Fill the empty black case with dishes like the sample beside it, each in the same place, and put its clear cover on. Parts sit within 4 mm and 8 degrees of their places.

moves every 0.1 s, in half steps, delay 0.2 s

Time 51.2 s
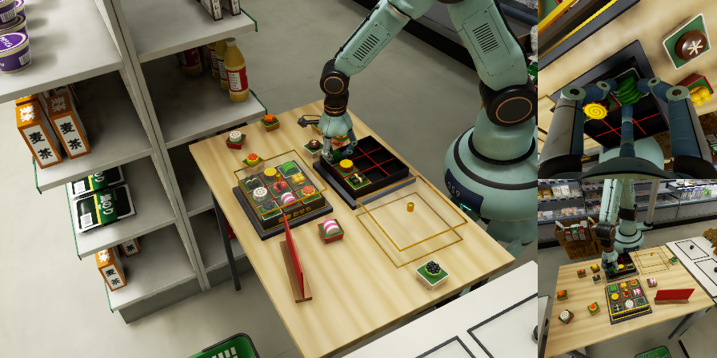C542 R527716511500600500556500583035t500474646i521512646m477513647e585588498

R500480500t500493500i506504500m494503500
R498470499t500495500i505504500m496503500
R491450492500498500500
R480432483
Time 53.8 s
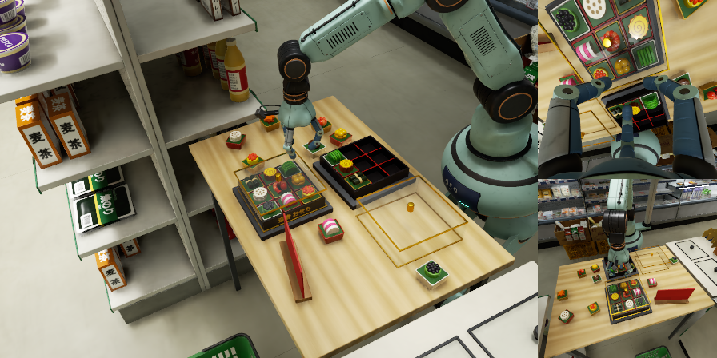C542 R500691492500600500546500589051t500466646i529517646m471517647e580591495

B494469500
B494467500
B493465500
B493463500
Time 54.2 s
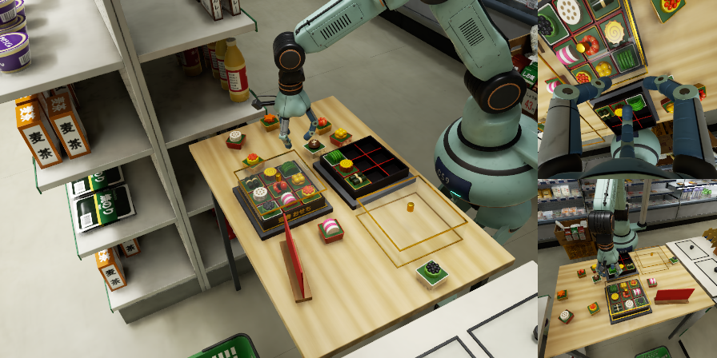C542 R497691503500600500546500589051t500466646i529517646m471517647e577591507

B493463500
B493463500
B492463500
B493464500
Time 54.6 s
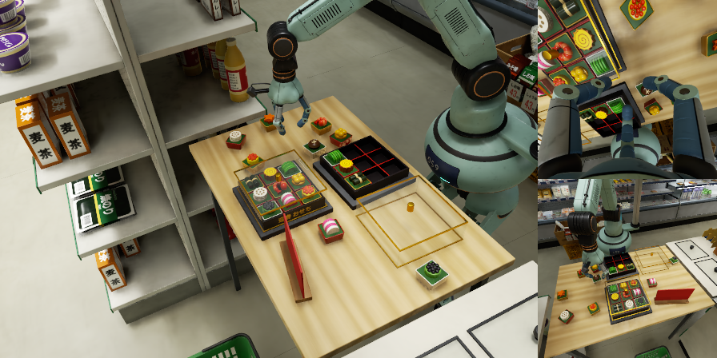C542 R494691519500600500546500589051t500466646i529517646m471517647e573591523

B493466500
B494468500
B494471500
B495475500
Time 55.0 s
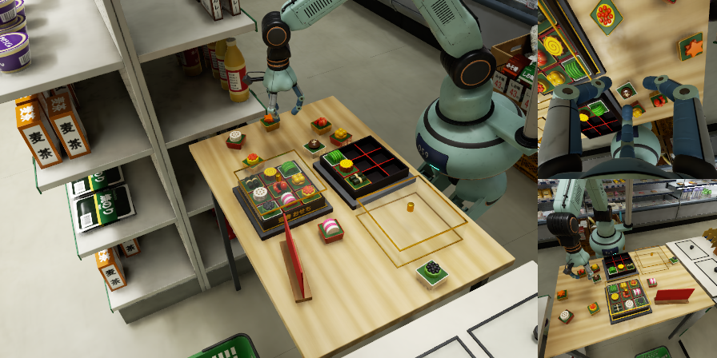C542 R490691535500600500546500589051t500466646i529517646m471517647e569591538

R501500498 B496478500
B497483500
B497487500
B498492500
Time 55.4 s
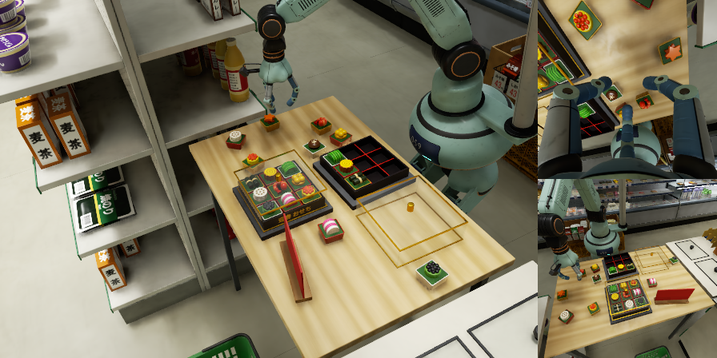C542 R487691546500600500546500589051t500466646i529517646m471517647e567591549

hold
hold
hold
hold
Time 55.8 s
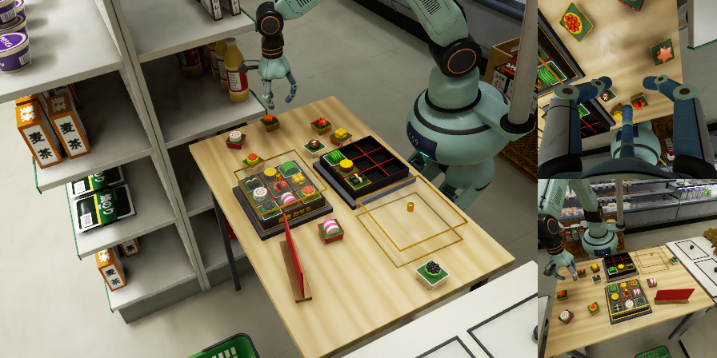C542 R487691550500600500546500589051t500466646i529517646m471517647e566591553

hold
R490506501
R478512501500502500500
R456522503500506500500
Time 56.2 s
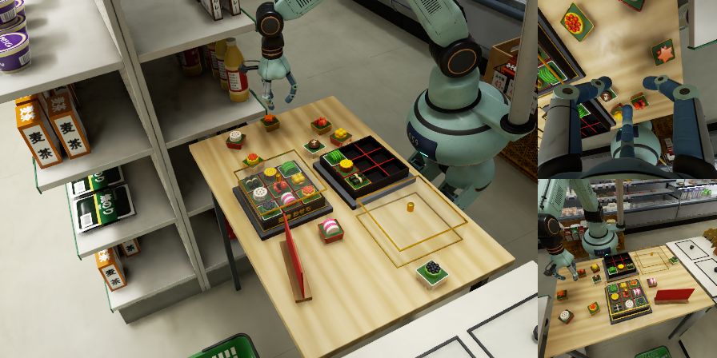C542 R487691549500600500546500589051t500466646i529517646m471517647e566591553

R439532504500508500500
R424542504500506500500
R419544506499506502500
R416548506499508502500
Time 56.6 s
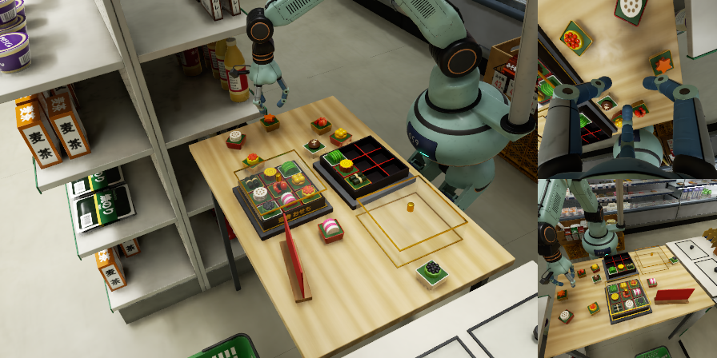C542 R478696550500600500549500587051t500466646i529517646m471517647e558597553

R416548506501508503500
R422546503501508503500
R434542504500508500500
R457532504
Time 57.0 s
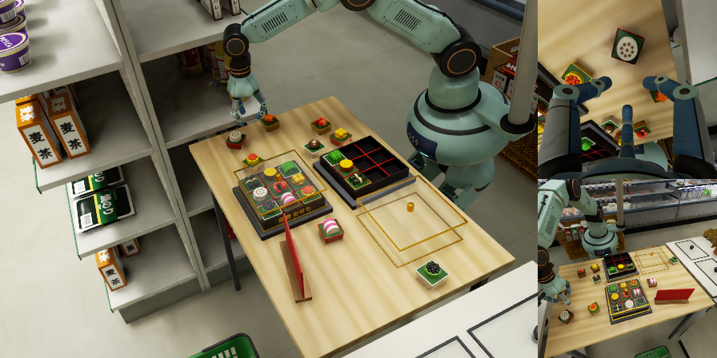C542 R462704551501600500553500585051t500466646i529517646m471517647e543614554

R479524503501502503500
R493512500
hold
hold
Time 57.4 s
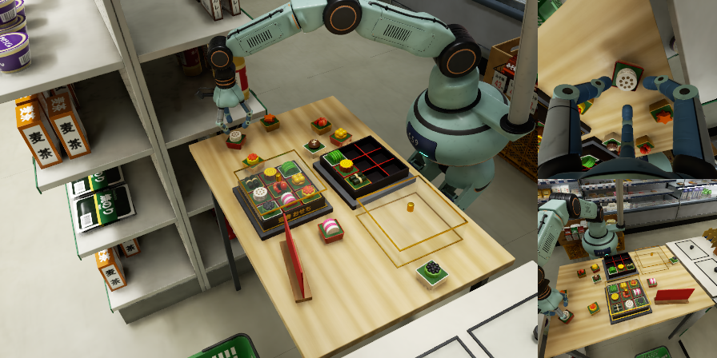C542 R450713552501600500557499582051t500466646i529517646m471517647e534627555

hold
R501512498
R501524498
R501530498
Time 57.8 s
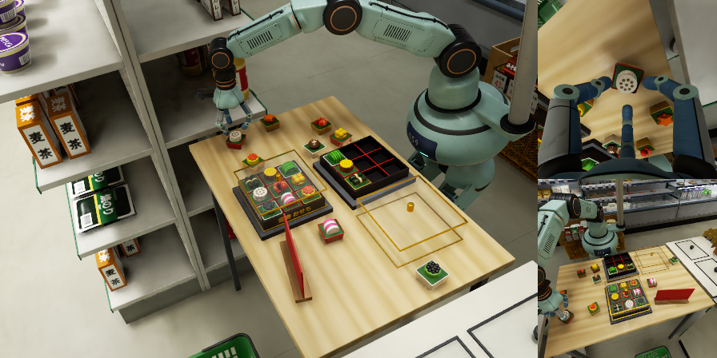C542 R450714551500600501557500582051t500466646i529517646m471517647e534627554

R502528501
R502522501
R500514500
hold
